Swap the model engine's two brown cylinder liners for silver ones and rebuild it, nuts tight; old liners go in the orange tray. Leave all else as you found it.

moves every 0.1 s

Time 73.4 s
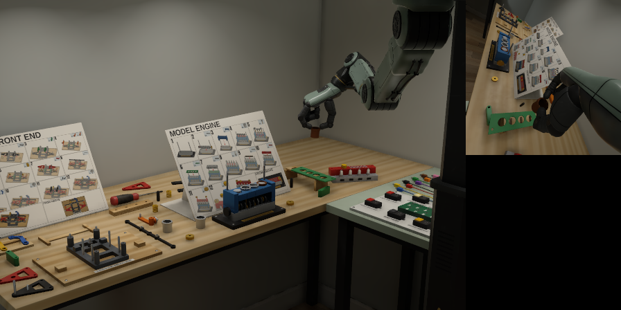C517 R568657833493600506401493491014t523533629i523578631m508554576r486552568e606608752

Rt499507497r500500499
B505500500
B516500500
B528500500
B537500500
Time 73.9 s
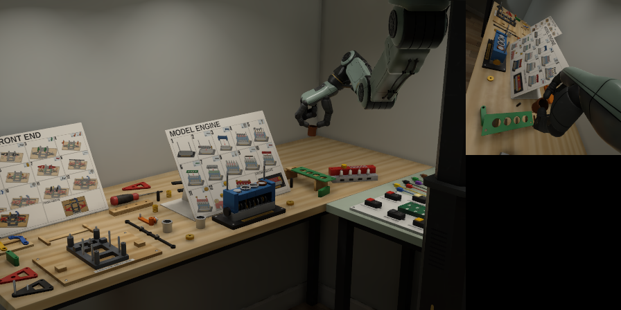C517 R565656837493600506401493491014t522533629i523578631m508554576r486552567e602609757

B545500500
R499501501499500500500 B552500501
B555500501
B555500500
B553500500
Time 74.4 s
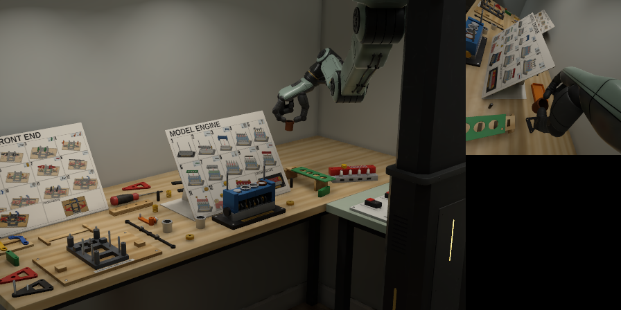C517 R546657860493600505401493491014t522533629i523578631m508554576r486552567e584608779

B548500501
B540500501
B530500500
B519500500
B508500500
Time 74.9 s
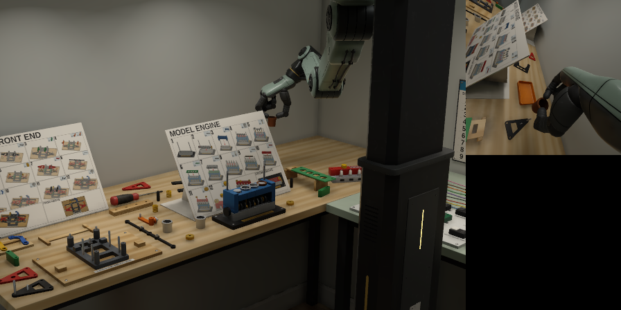C517 R533657875493600505401493491014t522533629i523578631m508554576r486552567e571608794

hold
hold
hold
hold
hold
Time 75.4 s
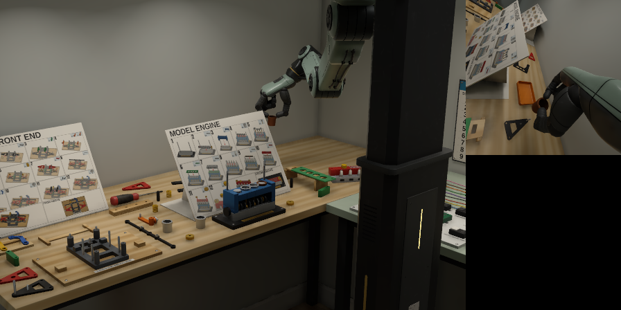C517 R533657875493600505401493491014t522533629i523578631m508554576r486552567e571608794

hold
hold
hold
R500504500e500504500
R500512500e500511500
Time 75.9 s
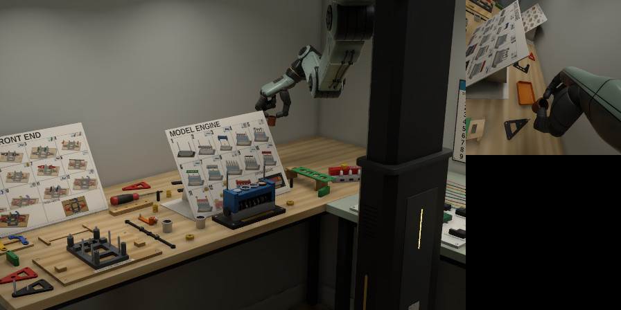C517 R533657875493600505401493491014t522533629i523578631m508554576r486552567e571609794

R500519500e500518500
R500524500e500521500
R500525500e500521500
R500522500e500520500
R500519500e500520500
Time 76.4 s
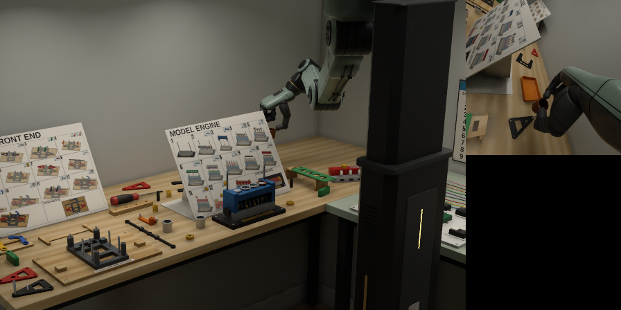C517 R533670875493600505401493491014t522533629i523578631m508554576r486552567e571619794

R500519500e500520500
R500519500e500520500
R500519500e500520500
R500518500e500520500
R500514499e500520500
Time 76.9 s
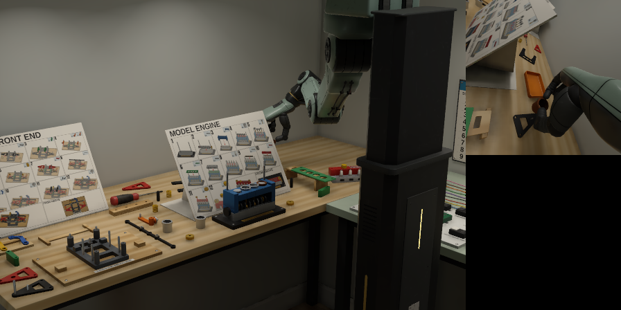C517 R533680875493600505401493491014t522533629i523578631m508554576r486552567e571631794

R500507499e500514500
hold
hold
hold
hold
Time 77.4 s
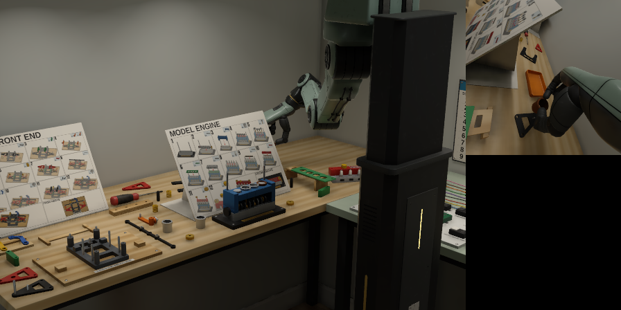C517 R533682875493600505401493491014t522533629i523578631m508554576r486552567e571634794

R487505499
R474509497
R467511495
R465511495
R464512495
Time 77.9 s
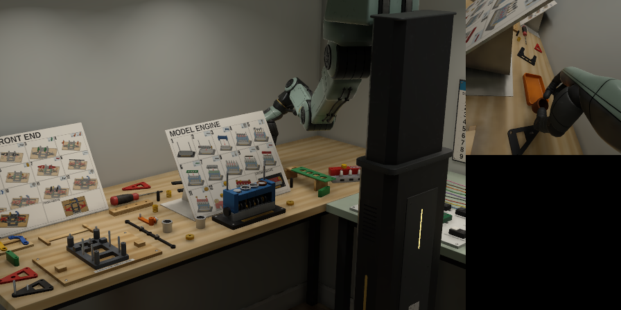C517 R520687873493600505401493491014t522533629i523578631m508554576r486551567e565635793

R466513495
R474517497
R482522498
R491523499
R498520499
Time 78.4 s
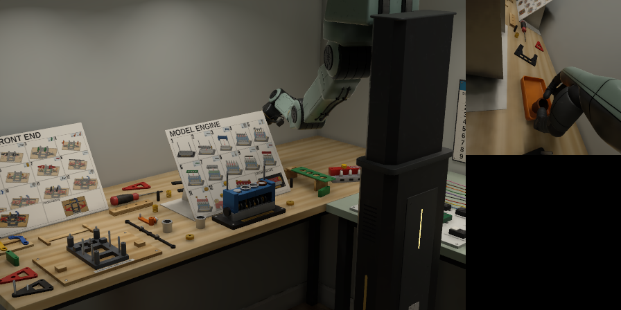C517 R507697872493600505401494491014t522533629i523578631m508554576r486552567e558633793

R501513500
R501507500
R500505500
R500505500
hold
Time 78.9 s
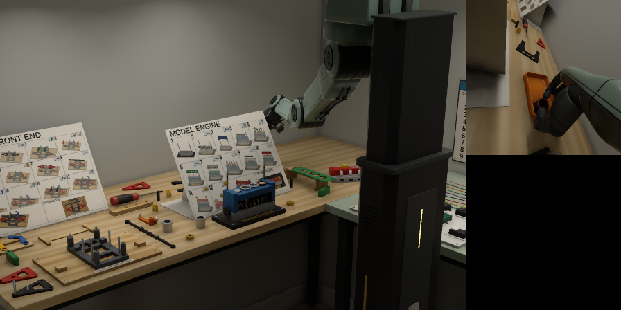C517 R507702872493600505401493491014t522533629i523578631m508554576r486552567e558632794

hold
Rt500505498i501493497
Rt500502499i500497499
Rt500499500i500501500
hold
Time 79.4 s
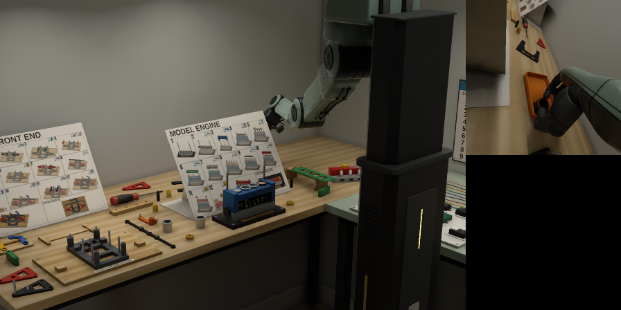C517 R507702872493600505401493491014t522533629i523578632m508554576r486552567e558633794

Rt500498500i500501500
Rt500498500i500501500
Rt500496500i499503500
Rt500494500i499509499m500499504r500499503
Rt500494500m500499508r500499506
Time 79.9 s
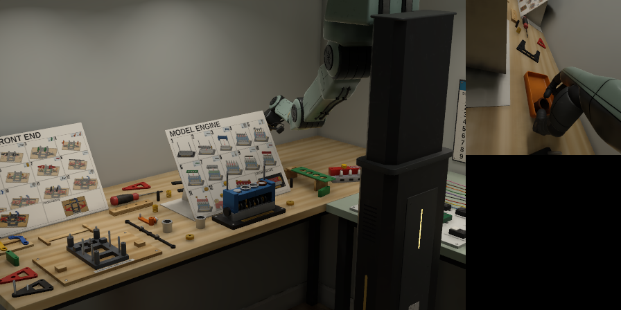C517 R507702872493600505401493491021t521528629i523583631m508554577r486551568e558633794

Rt500497500m500498509r500499506
Ri500501500m500500507r500499507
Rt501500500m500500505r500499506
R500499500r500498505
R500492500m500500502r500499503
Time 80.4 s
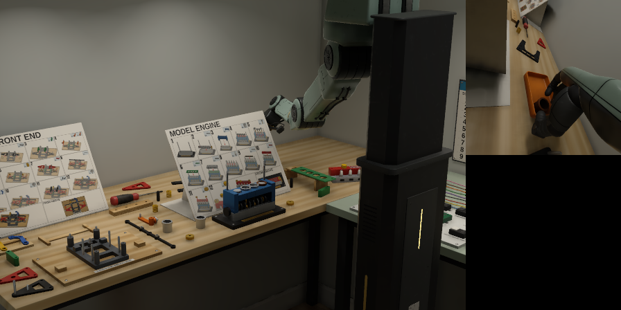C517 R507702872493600505401493491026t522525629i522588631m508552588r487549578e558633794

R500483500
R501477500m500500501
R504475500
R513474501
R522472502
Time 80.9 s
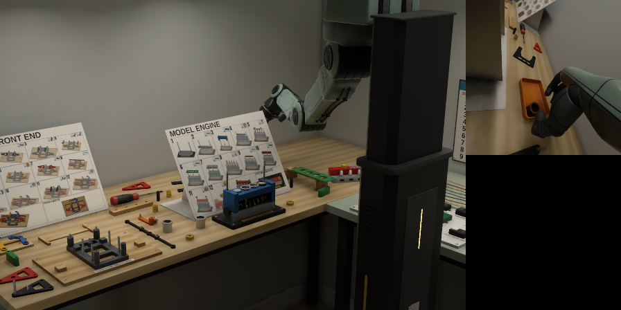C517 R510690872493600506401493491026t522525629i522588631m508552589r487548580e560635792

R530471504
R536470504
R537470504
R535472504
R529476504
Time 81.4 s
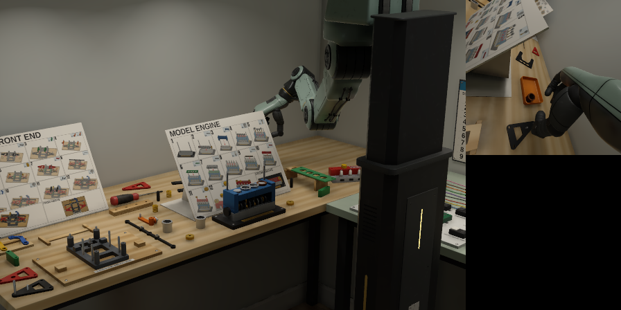C517 R529674874492600506401493491026t522525629i522588631m508552589r487548580e569634794

R522483503
R511491502
R503497500
hold
R500500500
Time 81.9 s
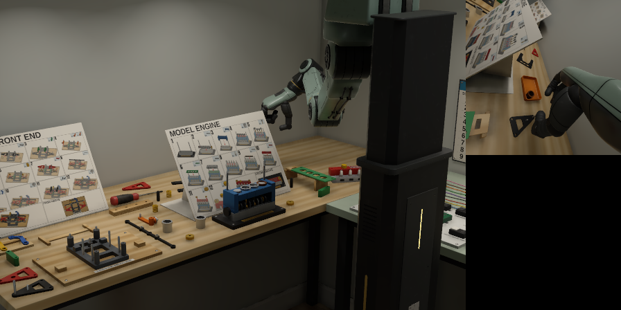C517 R535669875493600505401493491026t522525629i522588631m508552589r487548580e572632796

hold
B495500500
B485500500
B475500500
B466500500
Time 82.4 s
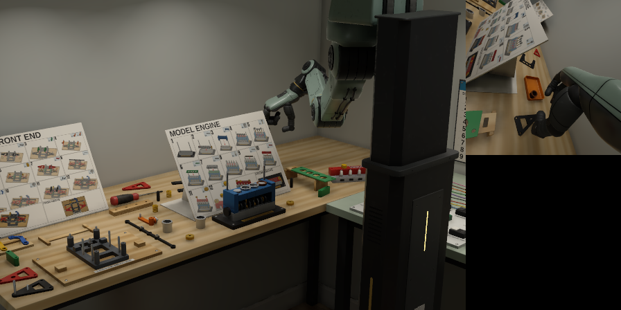C517 R538670871493600505401493491026t522525629i522588631m508552589r487548580e576632791

B458500500
B451500500
B446500500
B443500500
B442500500
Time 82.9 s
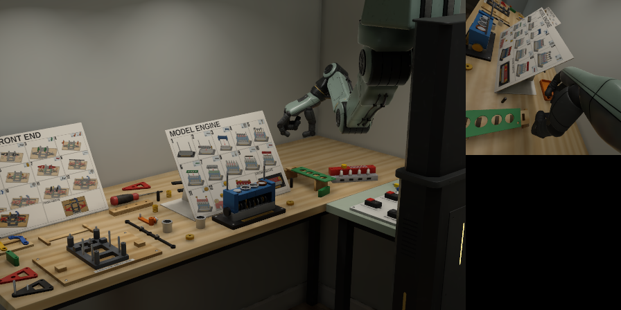C517 R556669849493600505401493491026t522525629i522588631m508552589r487548580e593632770

B443500500
B445500500
B450500500
B456500500
B464500500
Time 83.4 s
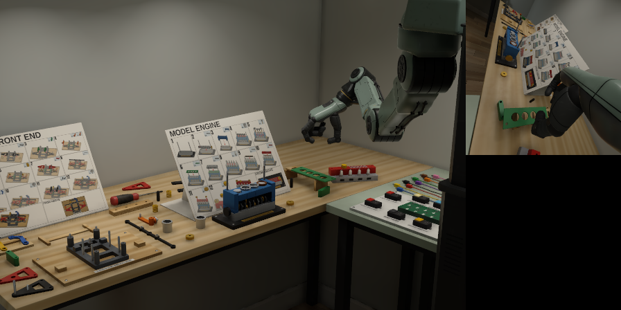C517 R575669827493600505401493491026t522525629i522588631m508552589r487548580e612632748

B473500500
B484500500
B493500500
hold
hold
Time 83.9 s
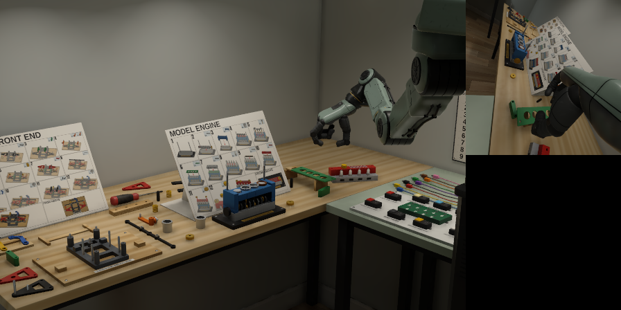C517 R580669821493600505401493491026t522525629i522588631m508552589r487548580e617632742

hold
hold
hold
Rt500498504i500504506m500500505r500500501
Rt500489515i500515516m499502524r500498516
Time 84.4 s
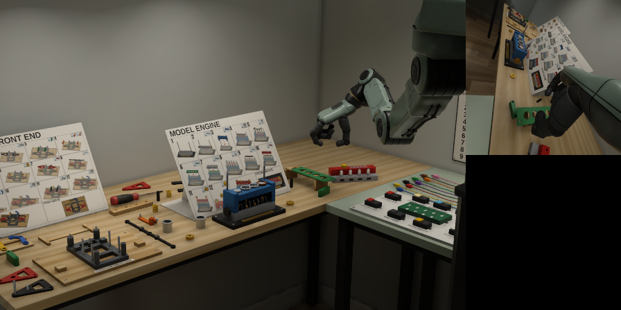C517 R579669821493600505401493491027t522524630i522589632m508552591r487548580e617632742

Rt500475519i502529518m498526549r498510544
Rt499467513i504531510m497564552r497554562
Rt499474504i505519502m499562533r496574547
Rt497487499i504507499m500544510r499564519
Rt498496499m500520500r501528500
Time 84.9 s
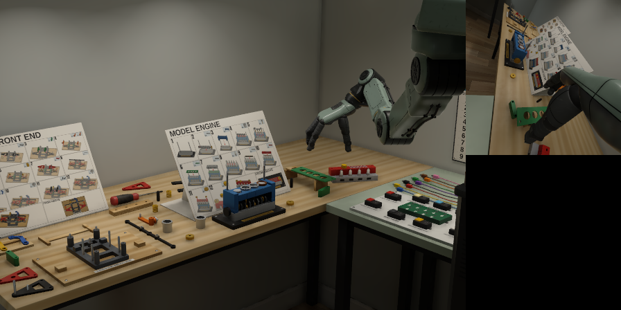C517 R579669821493600505401493491113t521488648i527624649m505616650r483615647e617632742

Rr501511498
Ri500501500
hold
hold
hold
hold
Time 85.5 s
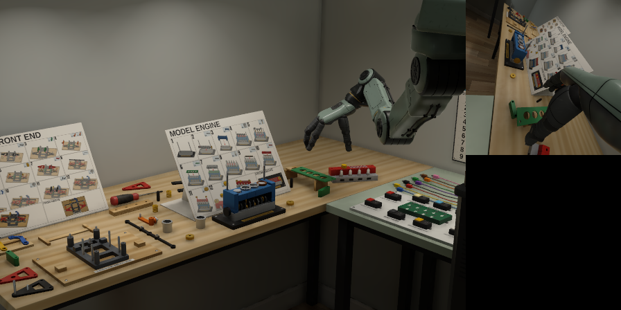C517 R579669821493600505401493491115t519487647i527626649m505626650r484626645e617632742

R490495493500503500500t500506501i500496501m500498500r500498500
R478490486500507500500t500510501i500492501m500495500r500495500
R468487479499510500500t500512501i500490501m500491500r500492500
R462485474499512500500t500511500i500490500m500490500r500490500
R459486472499513500500t500510500i500490500m500489500r500489500
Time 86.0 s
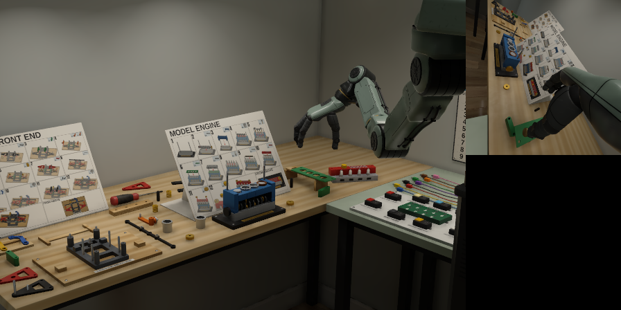C517 R567663812494600506400493506096t520500649i527614650m505617650r484618645e611641734

R458488471499514500500t500510500i500490500m500489500r500489500
R458489470498514500500t500511500i500490500m500489500r500489500
R457491469498514500500t500511500i500490500m500489500r500490500
R457493469499515500500t500511500i500489500m500489500r500490500
R458494468499515500500t500510500i500489500m500489500r500489500
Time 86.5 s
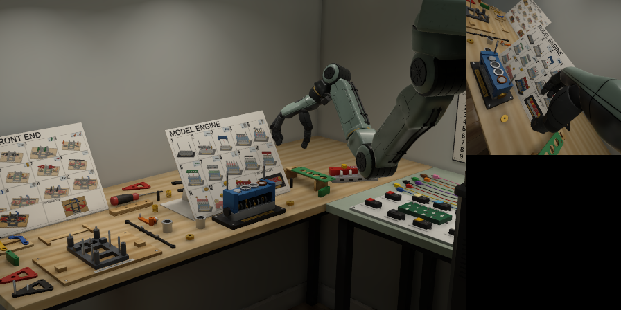C517 R543658796496600505406494533063t520516649i527598650m505599650r484600645e598652721

R458495468499514500500t500509500i500490500m500489500r500489500
R457496469499514500500t500501500i500495500m500495500r500495500
R457498468499515500500t500502500i500497500m500495500r500495500
R458499467499515500500t500499500i500498500m500499500
R458501467499515500500t500505499i500495499m500498500
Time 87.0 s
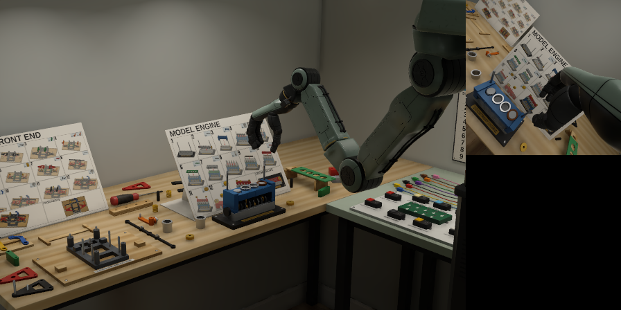C517 R520656778497600504419496559046t520523649i527588650m505588650r484589645e585656708

R458502467499515500500t500501500i500499500m500499500
R459503467499515500500t500502500i500499500
R459505467500515500500t500500501i500502500
R459508468500515500500
R459512468499516500500
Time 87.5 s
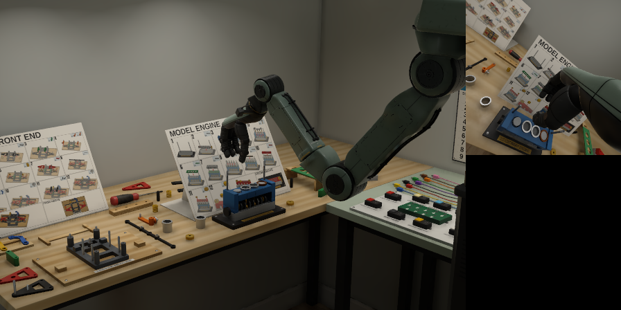C517 R497659760499600503440497580043t520525649i527587650m505588650r484588645e572656695

R461516469499516500500
R462521469499516500500t500500499
R465527472499516500500
R469533476499515500500
R476540481500514500500
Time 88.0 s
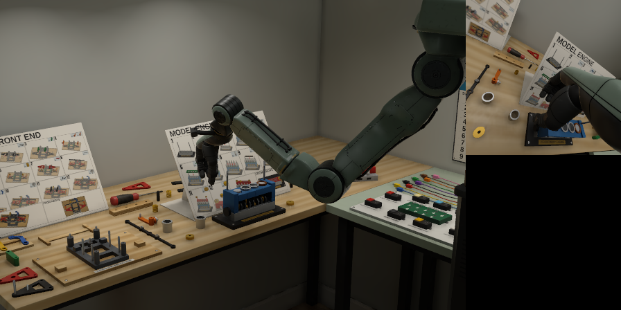C517 R477672744500600501468499595043t520525648i527587650m505588650r484588645e560653684

R483544486500512500500
R491540492500509500500
R497531497500506501500
R499518499
hold
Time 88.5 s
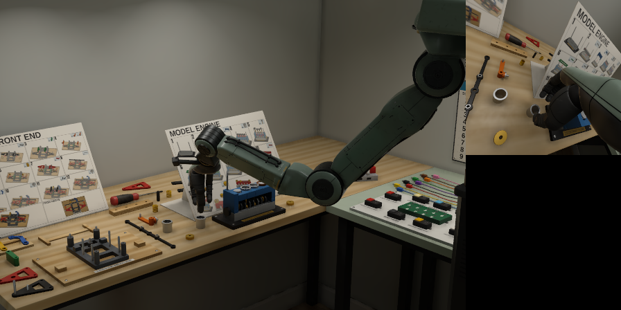C517 R472690740500600500483500598043t520525648i527587650m505588650r484588645e559654680

hold
hold
hold
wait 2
R502510501
R503520502
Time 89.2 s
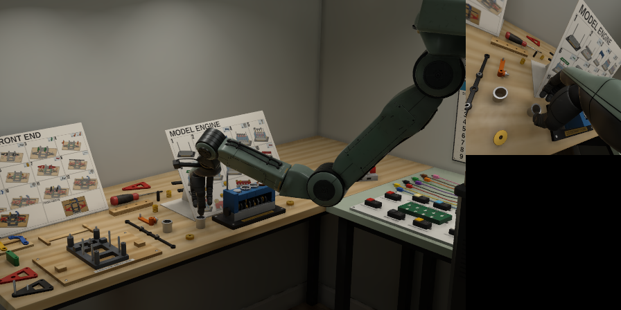C517 R472694740500600500482500598043t520525648i527587650m505588650r484588645e560654680

R502521502
R500516501
R500511500
R500508499
hold
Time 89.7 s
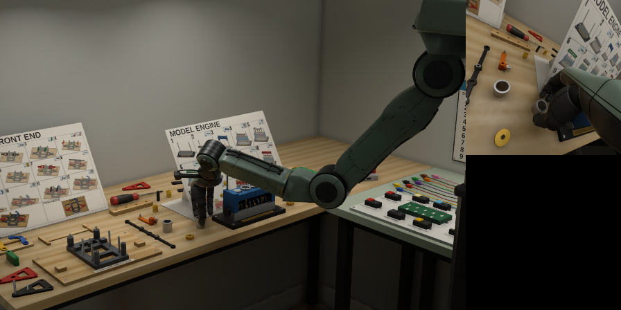C517 R472701741500600500483500598043t520525648i527587650m505588650r484588645e561655680

R501501500
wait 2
R500500500
hold
Rt500501500i500499500m500498500r500498500
Rt500504500i500495500m500495500r500495500
Rt500508500i500492500m500492500r500492500
